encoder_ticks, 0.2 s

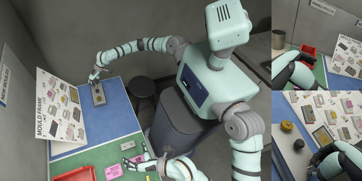R joints 24 59 -17 94 78 -67 22, 524 -377 870, 0 0 -100, 96 28 0, 8, tips 13 28 103, 20 47 104, 6 50 104. L joints 13 54 -9 136 64 -62 113, 438 164 1029, 21 -87 -44, -94 -30 15, 81, tips 13 10 103, 18 -89 104, 3 -89 105. Torso joints 265. Base. Camera 512 307 1682, -23 -54 -81, -94 34 4
2323,2722,1856,3117,2930,1282,2301,8,13,28,103,20,47,104,6,50,104,2200,2661,1947,3594,2779,1346,3334,81,13,10,103,18,-89,104,3,-89,105,265,0,0,2048

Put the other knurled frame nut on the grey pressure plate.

2322,2721,1856,3117,2930,1284,2299,7,13,30,103,19,46,105,5,49,104,2200,2661,1947,3593,2779,1346,3334,81,13,10,103,18,-89,104,3,-89,105,265,0,0,2048
